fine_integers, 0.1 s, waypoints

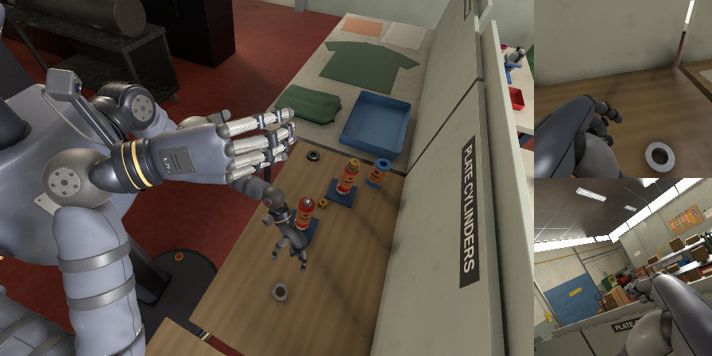R 455 115 699, 32 93 -18, 89 -23 38, 96, tips 15 -12 123, 21 106 124, 4 106 125, -13 107 122, -28 104 102. L 551 155 113, -1 -55 -84, -100 2 0, 55, tips 15 1 124, 15 -95 125, 6 -43 74, -10 -40 66, -21 -39 59. Base. Camera 569 -141 918, -20 58 -79, 94 35 2
45507,11471,69851,-14204,-15175,-15816,9600,1494,-1202,12307,2112,10564,12424,394,10633,12533,-1255,10668,12163,-2815,10436,10223,55128,15548,11312,18668,-19117,5581,5546,1490,130,12428,1516,-9495,12542,624,-4339,7413,-984,-4047,6588,-2139,-3939,5923,0,0,0

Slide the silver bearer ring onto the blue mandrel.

45542,11508,69855,-14204,-15172,-15818,9600,1492,-1200,12307,2112,10562,12425,393,10631,12533,-1256,10666,12164,-2815,10434,10224,54960,11836,6478,19594,-18384,5774,5557,1512,264,12447,1475,-9544,12531,625,-4345,7380,-989,-4032,6498,-2131,-3939,5997,15,1,8
